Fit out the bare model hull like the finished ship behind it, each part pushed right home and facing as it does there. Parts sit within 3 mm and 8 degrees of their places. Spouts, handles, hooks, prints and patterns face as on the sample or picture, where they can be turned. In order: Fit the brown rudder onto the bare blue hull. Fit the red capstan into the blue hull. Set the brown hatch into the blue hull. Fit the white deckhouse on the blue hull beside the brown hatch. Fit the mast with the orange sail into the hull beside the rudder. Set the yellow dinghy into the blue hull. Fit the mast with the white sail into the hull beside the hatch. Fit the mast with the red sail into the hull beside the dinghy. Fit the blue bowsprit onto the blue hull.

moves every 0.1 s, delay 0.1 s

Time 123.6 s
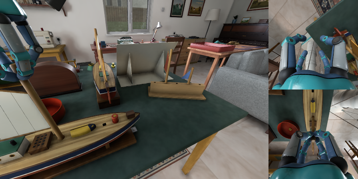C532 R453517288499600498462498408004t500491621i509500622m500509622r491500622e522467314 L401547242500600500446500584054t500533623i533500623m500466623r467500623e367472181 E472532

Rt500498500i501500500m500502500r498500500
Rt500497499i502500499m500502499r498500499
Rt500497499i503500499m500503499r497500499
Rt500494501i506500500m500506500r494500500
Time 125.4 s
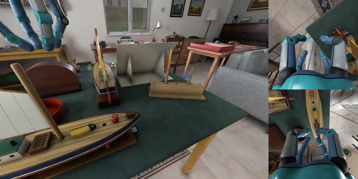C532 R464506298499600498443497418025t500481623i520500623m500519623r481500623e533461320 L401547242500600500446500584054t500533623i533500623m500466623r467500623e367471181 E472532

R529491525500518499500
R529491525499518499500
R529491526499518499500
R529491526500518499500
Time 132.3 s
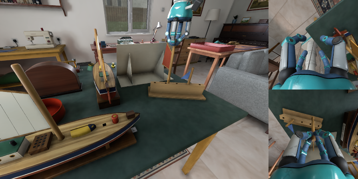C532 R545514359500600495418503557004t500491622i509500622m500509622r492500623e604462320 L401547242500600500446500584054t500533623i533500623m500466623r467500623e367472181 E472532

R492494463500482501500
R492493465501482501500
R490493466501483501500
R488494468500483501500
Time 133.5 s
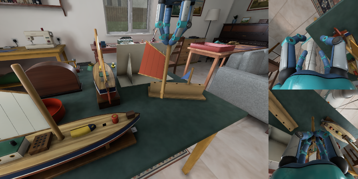C532 R525507319499600497402499479004t500491622i509500622m500509622r492500623e598460322 L401547242500600500446500584054t500533623i533500623m500466623r467500623e367472181 E472532

R471494483501482500500
R469494484501483501500
R468493485500483501500
R467493486500482501500
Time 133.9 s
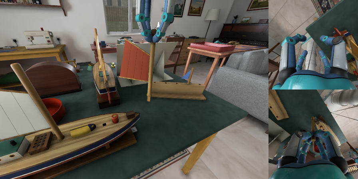C532 R512505311500600498412499453004t500491622i509500622m500509622r492500623e583459327 L401547242500600500446500584054t500533623i533500623m500466623r467500623e367471181 E472532

R466494487501482501500
R467494488501482500500
R469494488501482500500
R472496489501483501500
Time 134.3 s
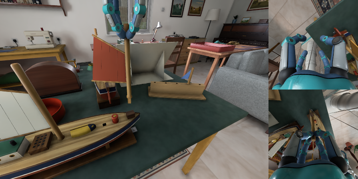C532 R497503306500600498428499431004t500491622i509500622m500509622r492500623e566459328 L401547242500600500446500584054t500533623i533500623m500466623r467500623e367471181 E472532

R475498490501483501500
R476504491501483501500
R478512492501484500500t500527477i461501459m500461457r539501458
R487521494500487500500
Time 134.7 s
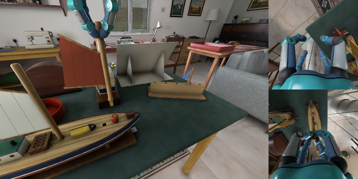C532 R485503302499600499449499414004t500491622i509500622m500509622r492500623e553460327 L401547242500600500446500584054t500533623i533500623m500466623r467500623e367472181 E472532

R496526498500491501500
R500522500500495501500
R501514499
R501506498
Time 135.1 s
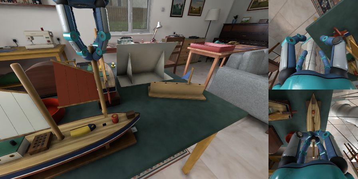C532 R481513300499600499462499407004t500491622i509500622m500509622r492500623e549466326 L401547242500600500446500584054t500533623i533500623m500466623r467500623e367471181 E472532

R501501499
hold
hold
hold
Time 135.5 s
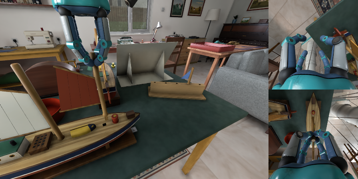C532 R482515300499600499462499407004t500491622i509500622m500509622r492500623e549468327 L401547242500600500446500584054t500533623i533500623m500466623r467500623e367471181 E472532

R498500499
R497502498
R497503497500500499500
R497503497499500499500e496499499
R498503498
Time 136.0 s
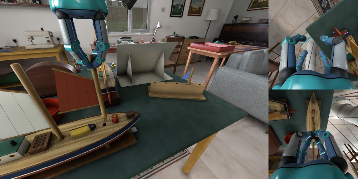C532 R481516300499600499462499407004t500491622i509500622m500509622r492500623e548468326 L401547242500600500446500584054t500533623i533500623m500466623r467500623e367471181 E472532

R499504499
R499504499
R499504499
R500504499
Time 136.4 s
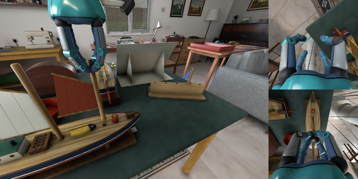C532 R480518299500600498462498407004t500491622i509500622m500509622r492500623e547469326 L401547242500600500446500584054t500533623i533500623m500466623r467500623e367472181 E472532

R501505499
R501505499
R501504499
R501505499
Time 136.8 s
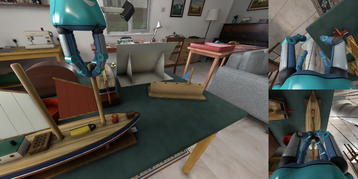C532 R480521299500600498462498407004t500491622i509500622m500509622r492500623e547470326 L401547242500600500446500584054t500533623i533500623m500466623r467500623e367472181 E472532

R500505500
R500505500
R500505499
R501505499
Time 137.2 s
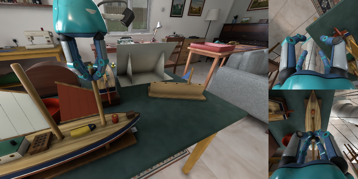C532 R480523299500600498462498407004t500491622i509500622m500509622r492500623e547471326 L401547242500600500446500584054t500533623i533500623m500466623r467500623e367472181 E472532

R501504499
R501506500
R501508500
R501510500
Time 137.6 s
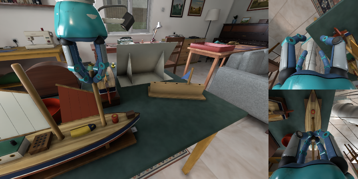C532 R480525299499600498462498407004t500491622i509500622m500508622r492500622e547472326 L401547242500600500446500584054t500533623i533500623m500466623r467500623e367472181 E472532

R501513500t500528475m500461459
R502514500
R502514500
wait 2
R503508500
R504503501t500522484i467500472m500467472r533500471
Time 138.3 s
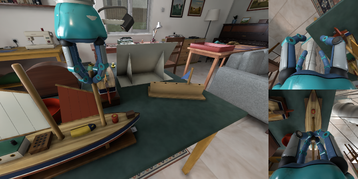C532 R479525299499600499462498407004t500491621i509500622m500508622r492500622e547473327 L401547242500600500446500584054t500533623i533500623m500466623r467500623e366472182 E472532

R503502501t500508496i487500493m500487493r514500493
Rt500499500i501500500m500501500r499500500
Rt500498500i501500500m500501500r499500500
Rt500497499i502500499m500502499r498500499
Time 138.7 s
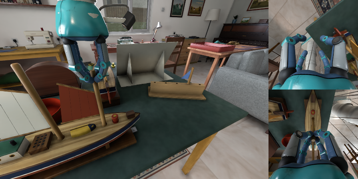C532 R480524299500600498462498407007t500490622i510500623m500510623r491500623e548472326 L401547242500600500446500584054t500533623i533500623m500466623r467500623e367472181 E472532

Rt500497499i503500499m500503499r497500499
Rt500494501i505500500m500507500r493500500
Ri505500501r493500501
Rt500497502r495500501
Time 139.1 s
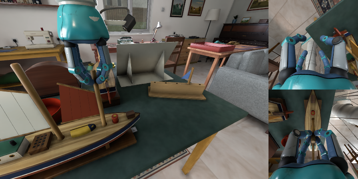C532 R480525299500600498462498407015t500486621i514500622m500513622r487500622e548473326 L401547242500600500446500584054t500533623i533500623m500466623r467500623e367471181 E472532

Rm500502501
hold
hold
R500490499
R500482499500501500500t500498500i503500501m500502500r498500500
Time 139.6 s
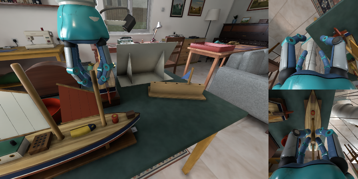C532 R480525299500600498462498407022t500482623i517500623m500518623r482500623e548473326 L401547242500600500446500584054t500533623i533500623m500466623r467500623e367471181 E472532

R500476500500503500500
R501474500500506500500i502500500
R502476500500511500500
R503480502500516500500
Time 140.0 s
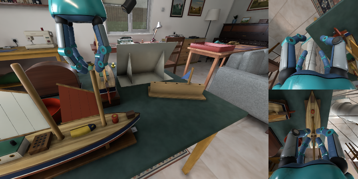C532 R480516299500600498458498409026t500481623i519500623m500520623r481500623e548468326 L401547242500600500446500584054t500533623i533500623m500466623r467500623e367471181 E472532

R509488506500518500500
R513493509500519500500
R513497508499519499500
R510498506499518499500
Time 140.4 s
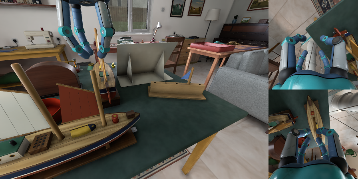C532 R484511302499600498435498424026t500481623i519500623m500520623r480500623e552464327 L401547242500600500446500584054t500533623i533500623m500466623r467500623e367472181 E472532

R508499505500518500500
R509500505500518500500
R510500506500518499500e510495501
R510500507500518499500
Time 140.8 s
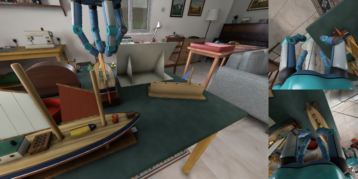C532 R488511305500600498417498445026t500481623i519500623m500520623r480500623e556464328 L401547242500600500446500584054t500533623i533500623m500466623r467500623e367472181 E472532

R511500507500518500500
R512500507499518500500
R512500508499518500500
R512501508500518500500
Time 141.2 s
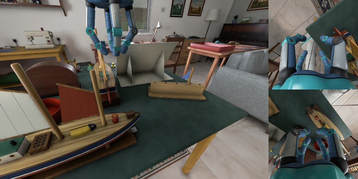C532 R492511308500600497405499470026t500481623i519500623m500520623r480500623e562463328 L401547242500600500446500584054t500533623i533500623m500466623r467500623e367471181 E472532

R513501508500518499500
R513501508500518499500
R513501509500518500500
R513501509500518500500
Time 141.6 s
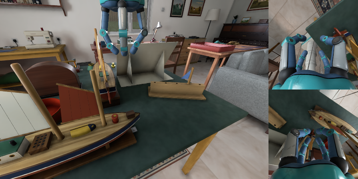C532 R498512312500600497400500498026t500481623i519500623m500520623r480500623e569463329 L401547242500600500446500584054t500533623i533500623m500466623r467500623e367471181 E472532

R513501508500518499500
R513501508500519499500
R513501508500519500500
R513501509500518500500
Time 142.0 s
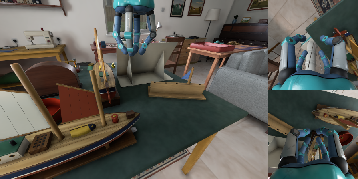C532 R503513316500600497403501526026t500481623i519500623m500520623r480500623e575463328 L401547242500600500446500584054t500533623i533500623m500466623r467500623e367471181 E472532

R513500509500518499500
R513500508499518499500
R513501508499518500500
R513501508500518500500
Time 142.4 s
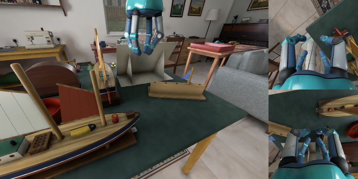C532 R509514320500600497415502552026t500481623i519500623m500520623r480500623e581463327 L401547242500600500446500584054t500533623i533500623m500466623r467500623e367471181 E472532

R513501509500518499500
R512501509500518499500
R513501508500518500500
R513501508500518500500e513496496
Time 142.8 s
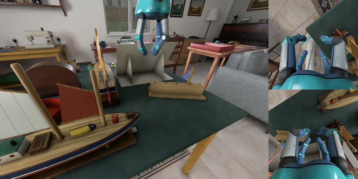C532 R515515324500600496433503574026t500481623i519500623m500520623r480500623e587463326 L401547242500600500446500584054t500533623i533500623m500466623r467500623e367471181 E472532

R513501509500518499500
R513500509500518499500
R513501508500518499500
R513501509500518500500
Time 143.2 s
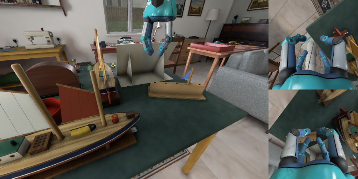C532 R520516329500600496456503590026t500481623i519500623m500520623r480500623e593462324 L401547242500600500446500584054t500533623i533500623m500466623r467500623e367472181 E472532

R513501509500518500500
R512501508500517499500
R507500504500511499500
hold
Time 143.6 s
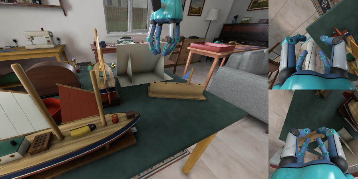C532 R526517333500600496482504598026t500481623i519500623m500520623r480500623e597462323 L401547242500600500446500584054t500533623i533500623m500466623r467500623e367472181 E472532

hold
hold
hold
R506499504500507500500
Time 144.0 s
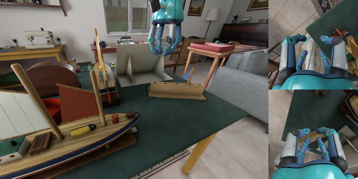C532 R526517333500600496485504599026t500481623i519500623m500520623r480500623e598462322 L401547242500600500446500584054t500533623i533500623m500466623r467500623e367472181 E472532

R511500508500515500500
R514501509500519500500
R514501508500519500500
R513501508500518499500
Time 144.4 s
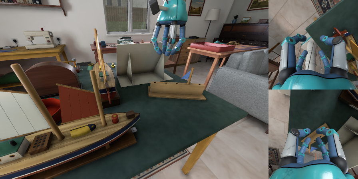C532 R531518336499600496507504600026t500481623i519500623m500520623r480500623e601462321 L401547242500600500446500584054t500533623i533500623m500466623r467500623e367472181 E472532

R513501509500518499500
R513501509500518499500
R513501508499518500500
R513501508499518500500
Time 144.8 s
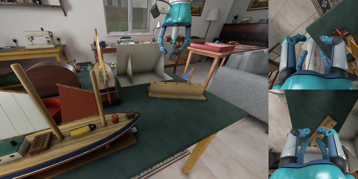C532 R536519340500600496534504594026t500481623i519500623m500520623r480500623e605461319 L401547242500600500446500584054t500533623i533500623m500466623r467500623e367472181 E472532

R513501509500518499500
R512501508500518499500e506496496
R512501508500518499500
R513500509500518499500
